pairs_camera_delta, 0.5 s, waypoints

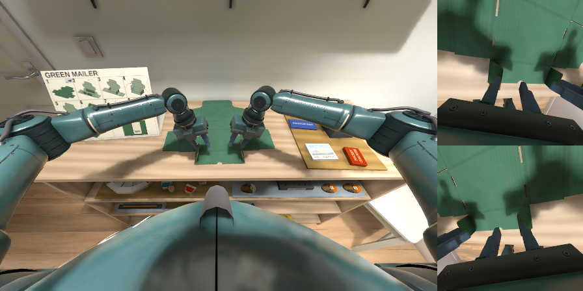R 73 -6 578, -28 63 72, 96 16 23, 40. L -66 -2 574, 30 61 73, 95 -20 -23, 40. Base. Head -1 49. Camera 514, 0 -65 -76

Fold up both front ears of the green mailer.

R: position x=-20 y=+33 z=+37 rotation rx=-0.8 ry=-5.7 rz=+4.6 grip=+2 | L: position x=+21 y=+32 z=+35 rotation rx=-0.6 ry=+5.6 rz=-4.7 grip=+2 | base forward=+0 left=+0 turn_left=+0.0
